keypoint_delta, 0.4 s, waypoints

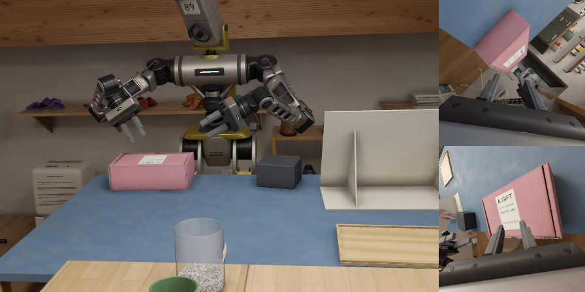R -286 390 1729, 47 80 -38, -84 53 7, 32. L -56 372 1727, -89 44 -13, -31 -79 -53, 50. Base. Camera 537, -1 24 97, 100 4 0

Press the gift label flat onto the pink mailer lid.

R422474515516491499485510501 L500500500 B500500500
